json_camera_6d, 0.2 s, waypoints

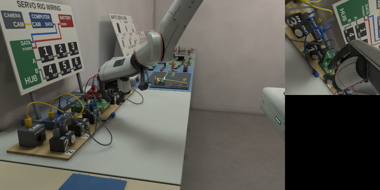R -106 10 917, -8 64 76, -97 -24 10, 3, tips 30 45 177, 30 86 178, 8 53 98, -14 52 85, -30 52 79. Base. Camera 344, 1 -96 -28
{"arm": {"position": [-0.106, 0.010, 0.917], "rotation": [-0.248, 0.730, -0.637, -0.965, -0.241, 0.101], "gripper": 0.003, "thumb": [0.030, 0.045, 0.177], "index": [0.030, 0.086, 0.178], "middle": [0.008, 0.053, 0.098], "ring": [-0.014, 0.052, 0.085], "little": [-0.030, 0.052, 0.079]}, "base": [0.000, 0.000, 0.000]}

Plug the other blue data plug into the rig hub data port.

{"arm": {"position": [-0.106, 0.017, 0.921], "rotation": [-0.248, 0.730, -0.636, -0.965, -0.241, 0.100], "gripper": 0.003, "thumb": [0.030, 0.045, 0.177], "index": [0.030, 0.086, 0.178], "middle": [0.008, 0.053, 0.098], "ring": [-0.014, 0.051, 0.086], "little": [-0.029, 0.052, 0.079]}, "base": [0.000, 0.000, 0.000]}
